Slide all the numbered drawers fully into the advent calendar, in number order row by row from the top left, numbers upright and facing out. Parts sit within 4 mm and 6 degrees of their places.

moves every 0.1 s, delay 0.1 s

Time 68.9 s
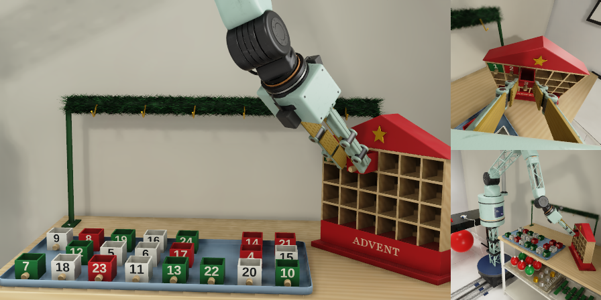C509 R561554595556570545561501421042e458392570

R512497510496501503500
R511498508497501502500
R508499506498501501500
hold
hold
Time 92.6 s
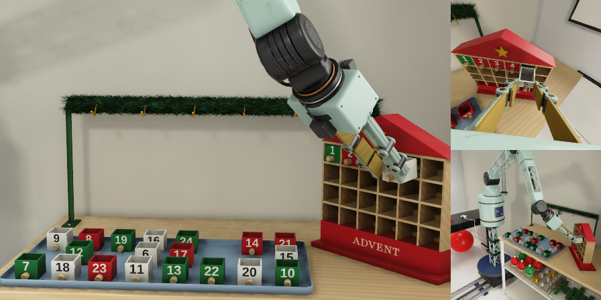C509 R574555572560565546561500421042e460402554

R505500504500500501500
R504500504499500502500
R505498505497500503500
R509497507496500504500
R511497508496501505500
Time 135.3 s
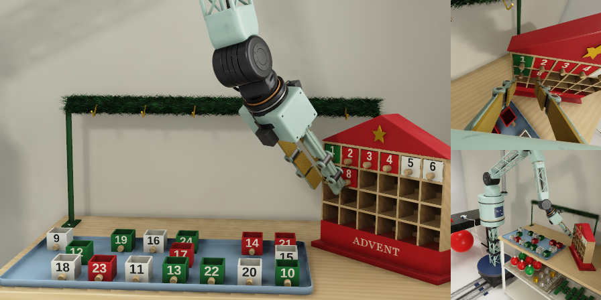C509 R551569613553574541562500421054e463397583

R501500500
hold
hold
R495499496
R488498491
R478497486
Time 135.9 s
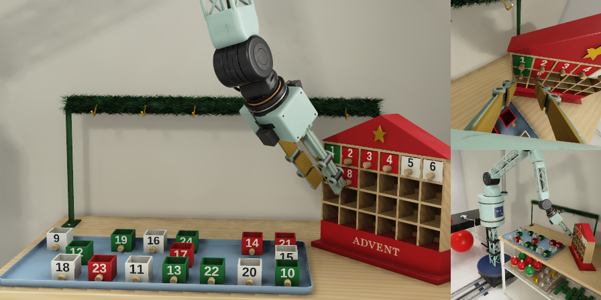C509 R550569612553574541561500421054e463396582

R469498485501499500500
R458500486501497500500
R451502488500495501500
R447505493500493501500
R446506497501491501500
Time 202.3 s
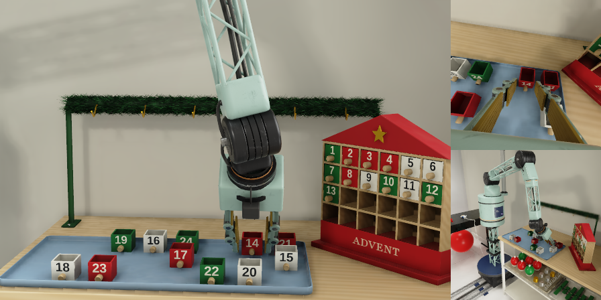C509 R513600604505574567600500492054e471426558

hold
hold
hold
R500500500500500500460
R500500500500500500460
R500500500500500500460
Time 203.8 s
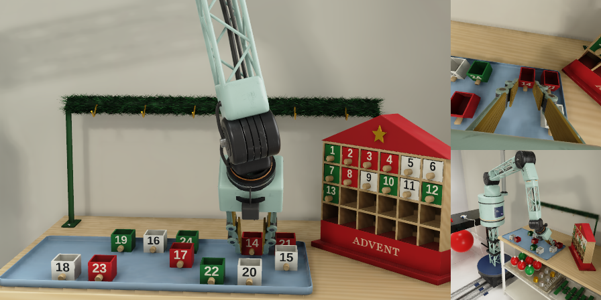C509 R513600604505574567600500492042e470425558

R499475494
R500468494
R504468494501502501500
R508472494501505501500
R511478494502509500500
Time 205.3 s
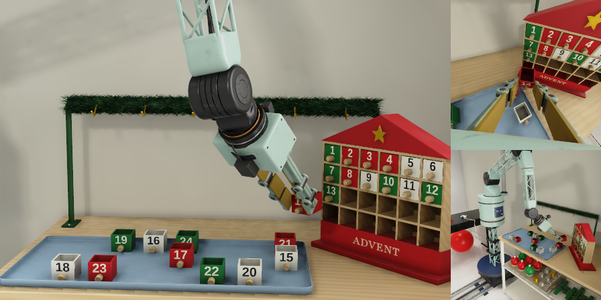C509 R537576596550567555573501432042e463406559

R521500505501514498500
R521502508500510499500
R521502511500506499500
R516502511
R511502508
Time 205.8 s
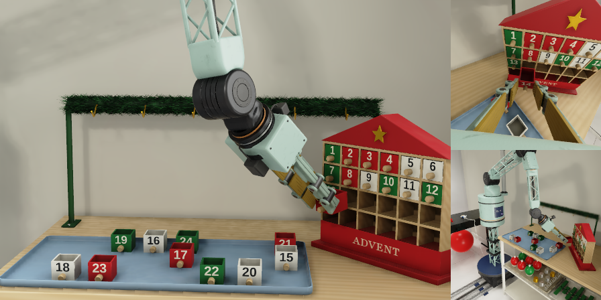C509 R548577600559566547562501422042e466407568

R505501505
hold
hold
hold
R502500502
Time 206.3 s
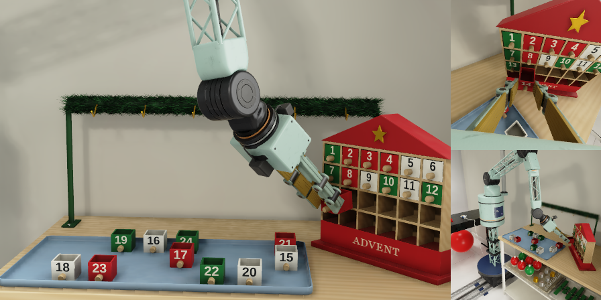C509 R549577601559566547562500421042e467408569

R505500504
R506500505
R506500504
R505499503499501500500
R505499503498501502500
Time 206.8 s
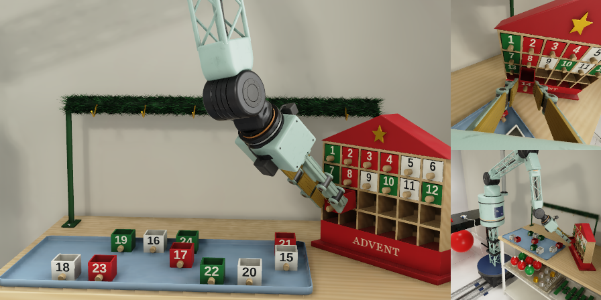C509 R552577603559566546562500421042e467408571

R506498505497500504500
R508497507496500505500
R510497509496500504500
R511497509496500503500
R509498508497501503500
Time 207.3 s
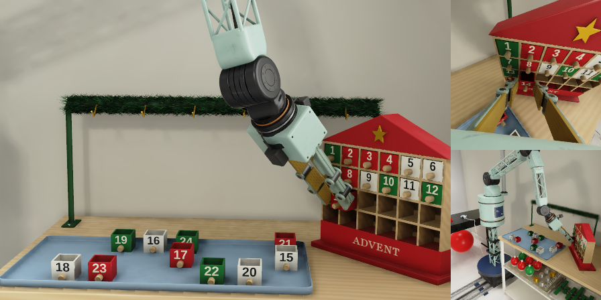C509 R556576607554572543562500422042e467405578

R507499506
hold
hold
R500500500
hold
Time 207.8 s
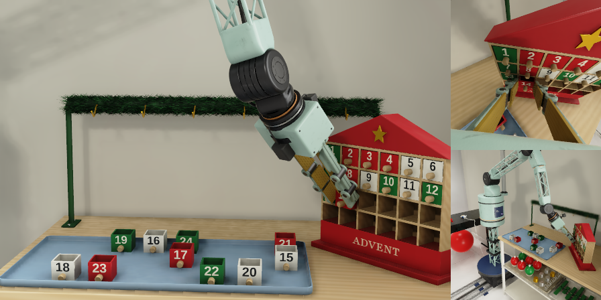C509 R558576609553574541561500421042e467405580

R500500500500499500511
hold
R500500500500500500500
hold
hold
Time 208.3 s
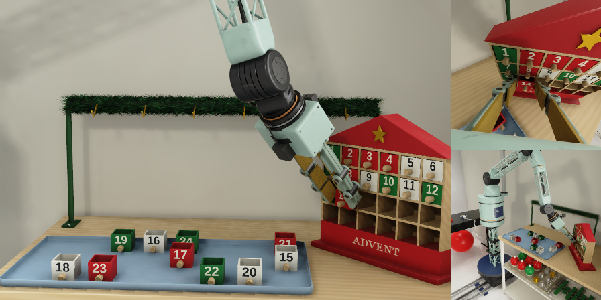C509 R558576609553574542562500421054e467405580

hold
R497500498
R493500495
R489501493
R485502494
R482506500
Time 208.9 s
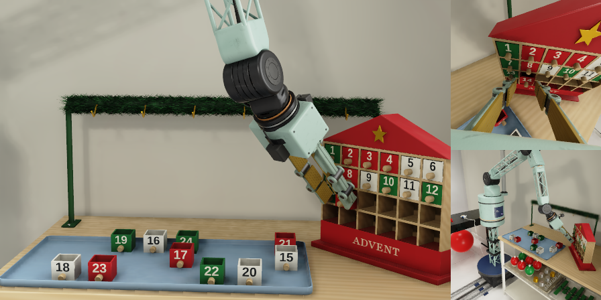C509 R554576606553574541562500421054e466403578

R481509506
R485511510
R490511510
R498506509
R505502508
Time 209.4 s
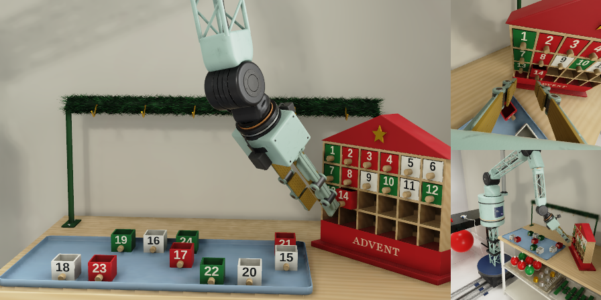C509 R547581611554574541561500421054e467405580

R508499507
R508499506
R506499505
R504500504
hold
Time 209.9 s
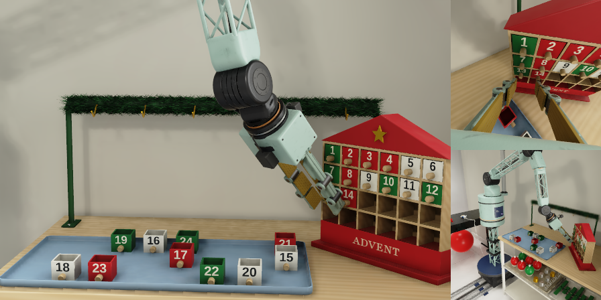C509 R551580614553574542562500421054e468406583

hold
hold
R495499496
R490498491
R483497484500499500500
R480498479500496500500
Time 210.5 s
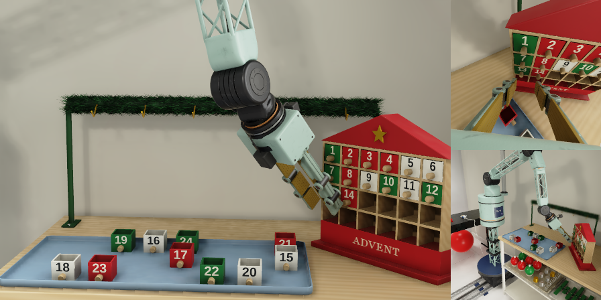C509 R548580611553574541562500421054e467404580

R482499478500492500500
R486499478501488501500
R487501478501484501500
R487502477500482501500
R488503476500481501500
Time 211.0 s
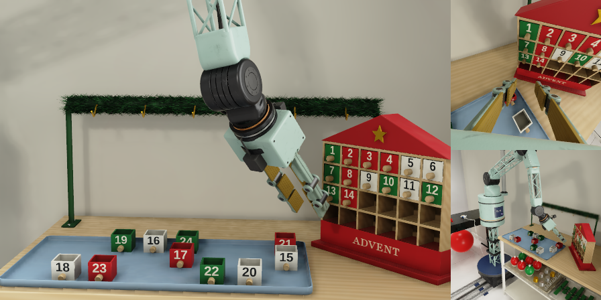C509 R539579599545574551576499435054e464405564

R490503475501481501500
R490504474501481501500
R490504475500481501500
R491504475500482501500
R491506475500483501500
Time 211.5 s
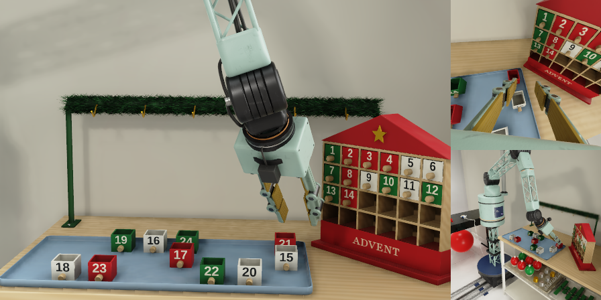C509 R533581586524574563593499464054e463413549

R492507477500484501500
R493508480500485500500
R493511482500489500500
R494514485500493500500
R495514493500496500500
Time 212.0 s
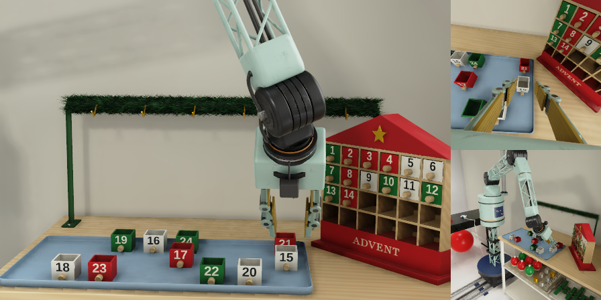C509 R528585575507574567599500490054e464424541

R498511499
R500506501499500500500
hold
hold
hold
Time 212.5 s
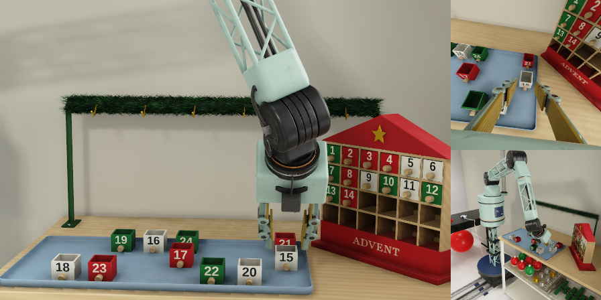C509 R528589574505574567600500492054e465426541

R500502502
R500503503
R500506505
R501509506
R501512506
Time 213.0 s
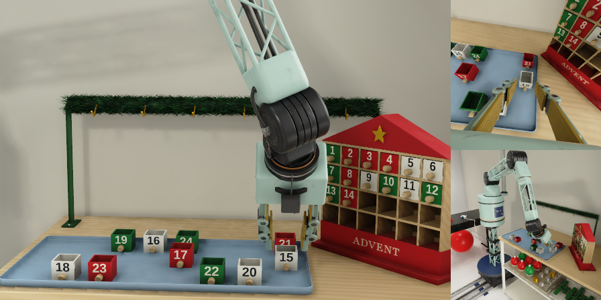C509 R528591576505574567600500492054e466428542

R501514506
R500513505
R500511505
R500507503
R500504501
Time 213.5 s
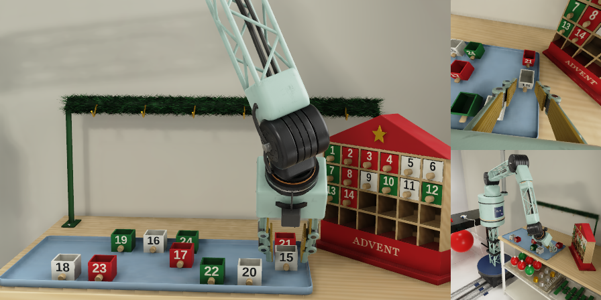C509 R528598579505574567600500492054e468433543

hold
hold
hold
R500500500500500500460
R500500500500500500460
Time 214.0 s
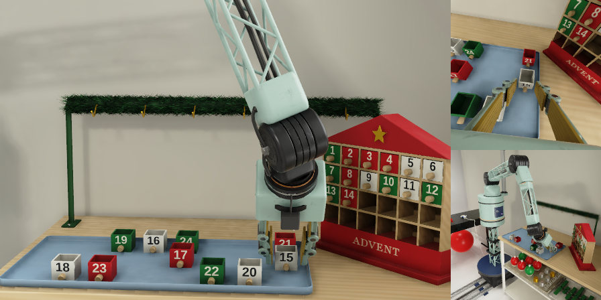C509 R528598579506574567600500492053e468433543

R500500500500500500460
R500500500500500500460
R500500500500500500490
R500500500500500500490
R500500500500500500490
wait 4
R500493499
R500485497
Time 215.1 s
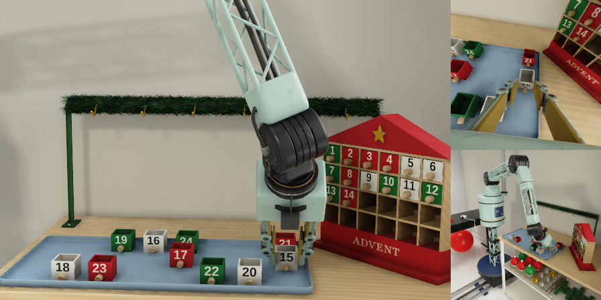C509 R528598579505574567600500492043e468433543

R499475495
R500470494
R502470495500502501500
R504474497501504501500
R507479500502508500500
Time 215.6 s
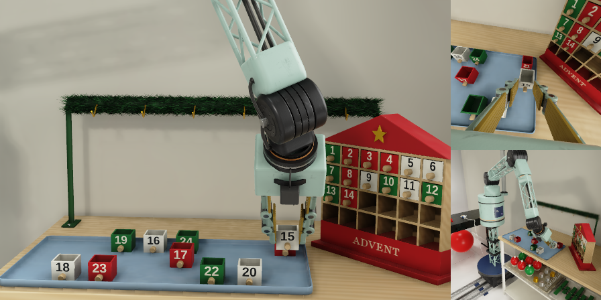C509 R528584576508575566599500489043e464420543

R509483502503512499500
R513486505503516498500
R515489507503518498500
R517492508503518498500
R518494509503518498500
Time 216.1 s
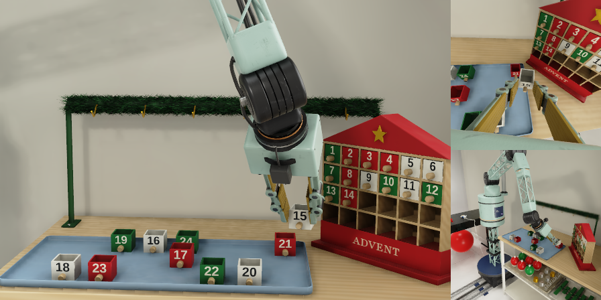C509 R535576578526572565593499463043e461411545

R519496510503519498500
R519497510502519498500
R518497510502518498500
R518498510502518498500
R517500510502516498500
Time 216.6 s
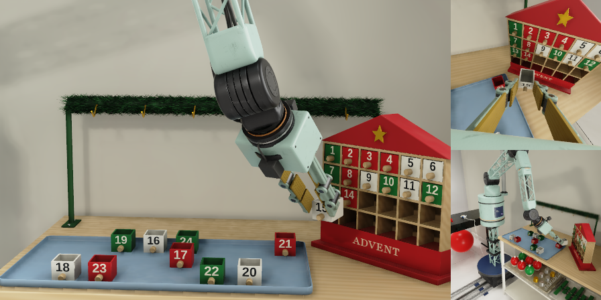C509 R545574583548568556576500435043e462408552

R515500510501514498500
R517501512501510499500
R518502514500507499500
R515503512
R510501508
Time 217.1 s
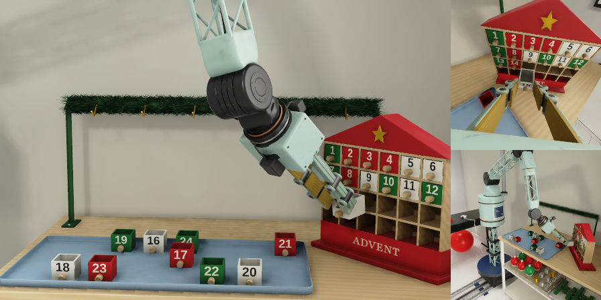C509 R554575590559566547562500421043e465409561

hold
R502500501501500500500
hold
R500500500
R500500501
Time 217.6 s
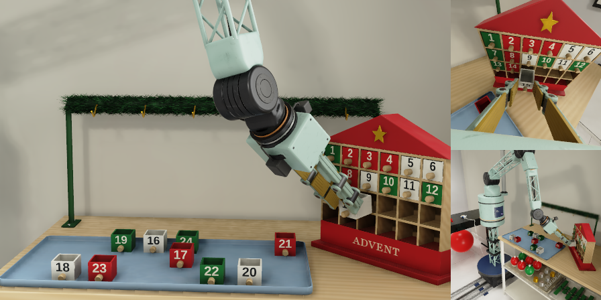C509 R556575591560565547561500421043e465409562

R502500502
R505500504
R506500505
R505500505
R505500504499501501500
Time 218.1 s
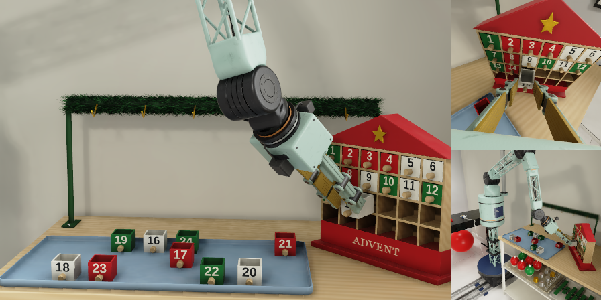C509 R558575593559565547561501421043e466410564

R505499503498501502500
R506498505496500503500
R509496507496500504500
R511496509496500505500
R512497509496500504500
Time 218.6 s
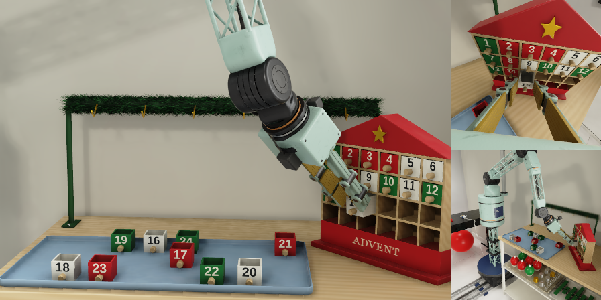C509 R562574595556570544561501421043e466407570

R510499507497501503500
R507499506498501501500
hold
R501500501
hold
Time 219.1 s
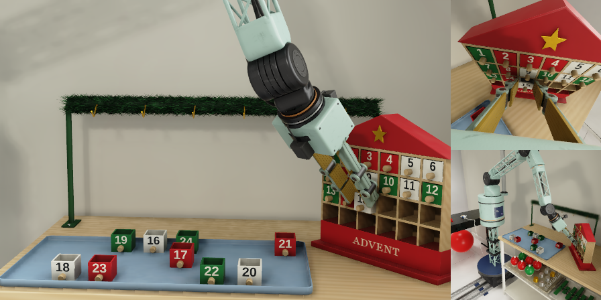C509 R566573599554574541561500421043e467406574

hold
R500500500500500501511
hold
hold
hold
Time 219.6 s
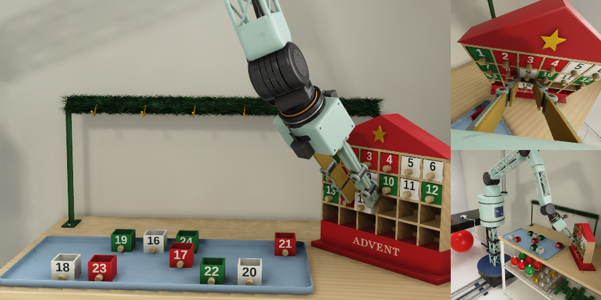C509 R566573599553574541561500421052e467406574

hold
hold
R497500497
R493500495
R488501494
R485503495
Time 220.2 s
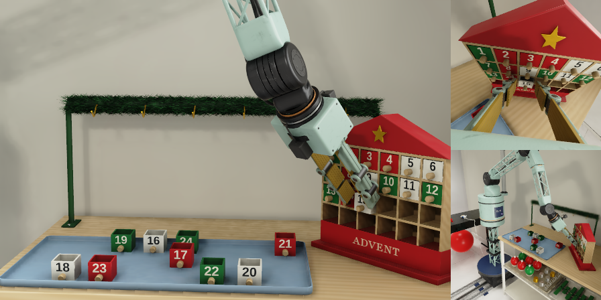C509 R564573597553574541561500421054e466405572

R483510501
R482517507
R485517510
R490512510
R498506509
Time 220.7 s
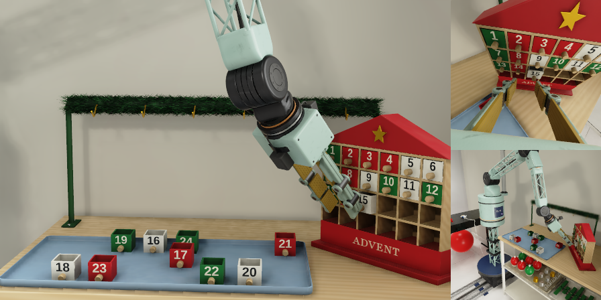C509 R556579599554574541561500421054e467408573

R505502508
R508500506
R507499505
R505499504
R504499503
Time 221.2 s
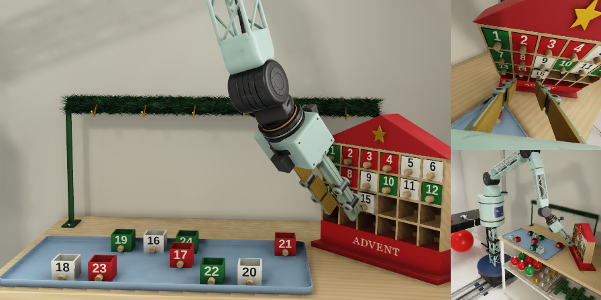C509 R558580603553574541561500421054e468409576

hold
hold
hold
hold
R495499496
